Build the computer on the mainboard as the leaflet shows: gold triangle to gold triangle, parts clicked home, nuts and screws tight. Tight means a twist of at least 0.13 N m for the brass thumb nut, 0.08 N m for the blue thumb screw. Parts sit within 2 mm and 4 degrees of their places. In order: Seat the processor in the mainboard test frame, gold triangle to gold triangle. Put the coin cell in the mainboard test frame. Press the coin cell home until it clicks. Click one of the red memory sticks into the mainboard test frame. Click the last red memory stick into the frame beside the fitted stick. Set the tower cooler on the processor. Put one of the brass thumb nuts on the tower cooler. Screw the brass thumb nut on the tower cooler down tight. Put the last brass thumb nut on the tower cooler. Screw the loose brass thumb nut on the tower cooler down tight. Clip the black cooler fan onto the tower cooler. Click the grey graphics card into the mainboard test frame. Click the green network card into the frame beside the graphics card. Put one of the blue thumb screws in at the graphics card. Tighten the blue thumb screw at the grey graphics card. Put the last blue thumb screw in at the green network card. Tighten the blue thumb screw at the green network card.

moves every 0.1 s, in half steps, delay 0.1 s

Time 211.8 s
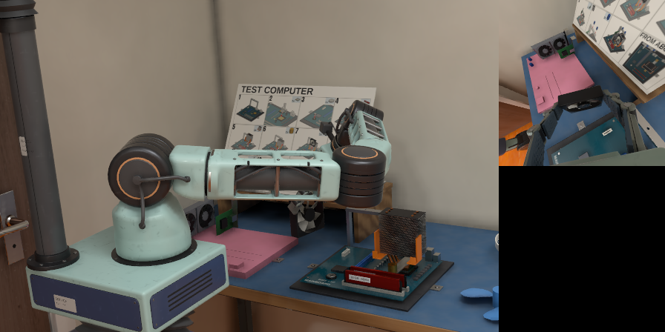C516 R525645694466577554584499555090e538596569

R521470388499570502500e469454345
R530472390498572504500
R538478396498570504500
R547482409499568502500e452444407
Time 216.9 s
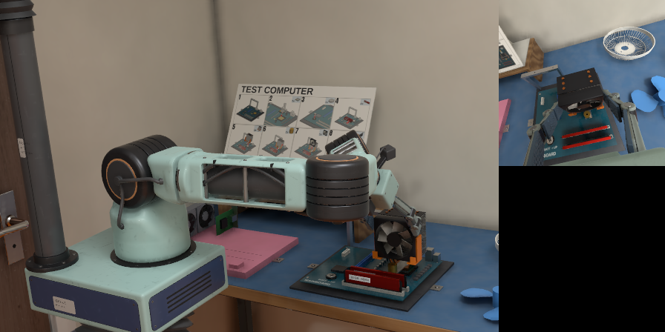C516 R564650654537575555583499445091e525587530

R500534500
hold
R500532500
R500524500
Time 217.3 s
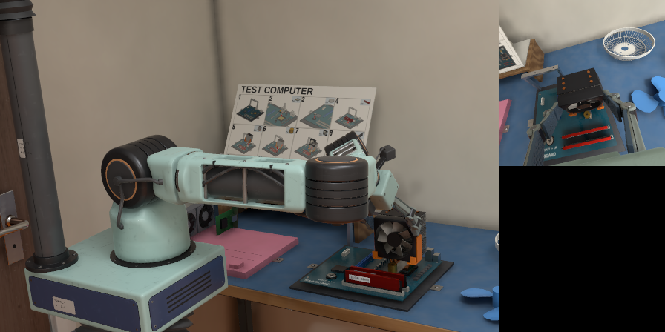C516 R564650654538574556583499445090e525587530

R500514500
R500506500
R500498500e505496509
R500496500e505494509
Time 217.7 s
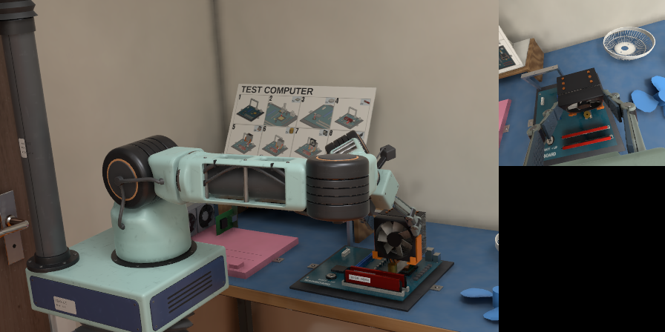C516 R564650654537575555583499445090e525587530

R500492500
hold
hold
R500496500
R500498500499500502513
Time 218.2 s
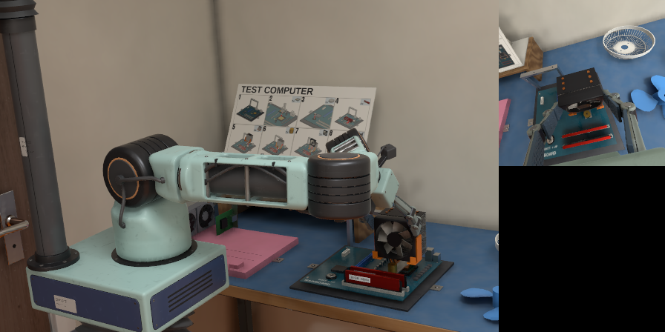C516 R564650654537576554583499444090e525586531

hold
R500500500
hold
R499500497
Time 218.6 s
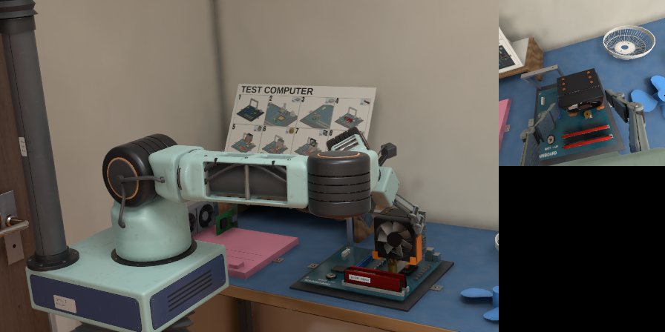C516 R565649655536576554583500444104e525586531

R495486493
R491472487
R489468486
R490472488
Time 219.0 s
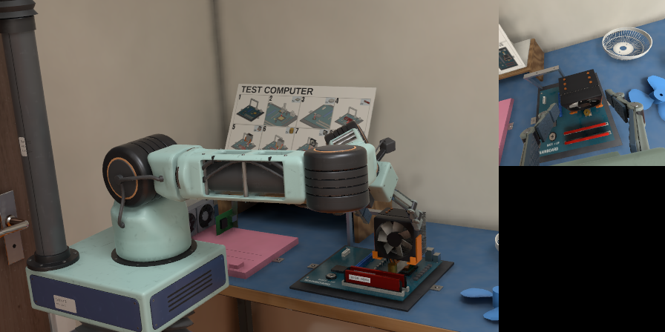C516 R563644652536576554583500444104e524582529

R496486494
Re499506497
R500500500
hold
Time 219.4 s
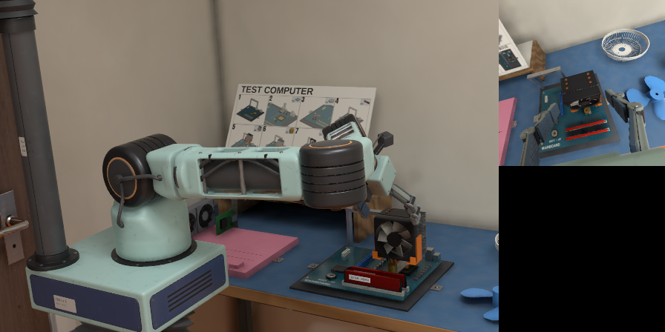C516 R562643651536576554583500444104e523581528

hold
hold
R484494514
R465486530501500498460
R443482548501500498460e522496533
